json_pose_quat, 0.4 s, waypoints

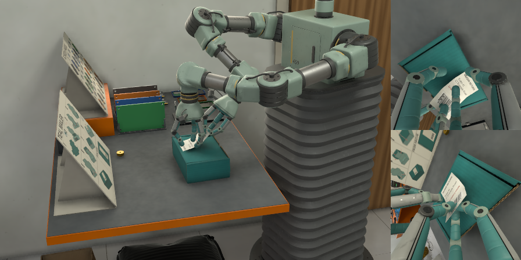R 494 -48 118, 68 -10 -73, -71 19 -68, 0, tips 0 -10 146, 6 3 146, -6 3 146. L 577 -15 117, 1 0 -100, 97 -25 1, 43, tips 0 29 147, 25 -15 146, -25 -15 147. Base. Camera 1343 1442 887, -43 -80 -40, -87 49 -3
{"right": {"position": [0.494, -0.048, 0.118], "rotation": [0.252, -0.577, 0.729, -0.269], "gripper": 0.000, "thumb": [0.000, -0.010, 0.146], "index": [0.006, 0.003, 0.146], "middle": [-0.006, 0.003, 0.146]}, "left": {"position": [0.577, -0.015, 0.117], "rotation": [0.004, 0.791, 0.611, 0.006], "gripper": 0.043, "thumb": [0.000, 0.029, 0.147], "index": [0.025, -0.015, 0.146], "middle": [-0.025, -0.015, 0.147]}, "base": [0.000, 0.000, 0.000]}

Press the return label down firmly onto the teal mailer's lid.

{"right": {"position": [0.488, -0.046, 0.096], "rotation": [0.252, -0.577, 0.726, -0.274], "thumb": [0.000, -0.005, 0.144], "index": [-0.001, -0.001, 0.142], "middle": [0.002, -0.001, 0.142]}, "left": {"position": [0.568, -0.066, 0.093], "rotation": [0.011, 0.791, 0.611, 0.011], "thumb": [0.000, 0.030, 0.147], "index": [0.025, -0.015, 0.147]}}
